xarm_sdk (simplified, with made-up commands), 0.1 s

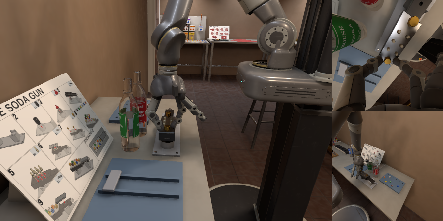R 408 198 113, -1 0 -100, -84 -55 1, 26, tips 0 -26 176, 30 124 157, 0 24 178, -30 125 157. Base. Camera 298 879 451, 15 -91 -39, -98 -17 2
arm.set_servo_cartesian([408.1, 198.4, 113.4, 179.5, 0.1, -56.8])
arm.set_gripper_position(144)
arm.move_thumb(0.0, -25.5, 176.1)
arm.move_index(30.3, 124.5, 156.8)
arm.move_middle(0.0, 23.6, 178.2)
arm.move_ring(-30.3, 124.8, 156.8)
base.move(0.0, 0.0, 0.0)

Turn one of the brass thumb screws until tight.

arm.set_servo_cartesian([407.8, 198.9, 113.4, 179.5, 0.0, -56.7])
arm.set_gripper_position(145)
arm.move_thumb(0.0, -25.7, 176.0)
arm.move_index(30.3, 123.9, 157.6)
arm.move_middle(0.0, 23.7, 178.2)
arm.move_ring(-30.3, 124.7, 157.5)
base.move(0.1, 0.0, 0.0)
